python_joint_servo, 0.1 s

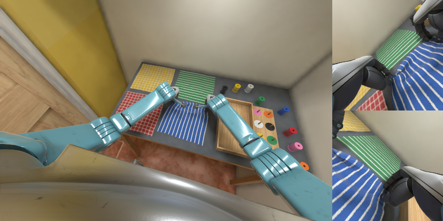R joints 39 5 -48 57 2 -52 48, 568 -91 794, 0 0 -100, 100 -3 0, 17, tips 15 33 123, 21 64 125, 4 66 125. L joints 31 7 -38 74 1 -61 36, 543 99 824, 0 0 -100, -100 4 0, 0, tips 20 -49 121, 22 -60 126, 4 -49 121. Torso joints 396. Base. Camera 107 19 1438, 51 15 -85, 27 -96 0
right.servo_j([0.681, 0.091, -0.832, 0.993, 0.030, -0.916, 0.839])
right.gripper.move(0.017)
right.move_thumb(0.015, 0.033, 0.123)
right.move_index(0.021, 0.064, 0.125)
right.move_middle(0.004, 0.066, 0.125)
left.servo_j([0.538, 0.128, -0.661, 1.285, 0.012, -1.061, 0.636])
left.gripper.move(0.000)
left.move_thumb(0.020, -0.049, 0.121)
left.move_index(0.022, -0.060, 0.126)
left.move_middle(0.004, -0.049, 0.121)
torso.move(0.396)
base.move(0.000, 0.000, 0.000)

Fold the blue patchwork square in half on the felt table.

right.servo_j([0.679, 0.091, -0.833, 0.990, 0.029, -0.914, 0.840])
right.gripper.move(0.028)
right.move_thumb(0.015, 0.024, 0.124)
right.move_index(0.021, 0.068, 0.126)
right.move_middle(0.004, 0.067, 0.125)
left.servo_j([0.539, 0.127, -0.661, 1.285, 0.012, -1.061, 0.636])
left.move_thumb(0.020, -0.073, 0.107)
left.move_index(0.020, -0.033, 0.114)
left.move_middle(0.005, -0.046, 0.120)
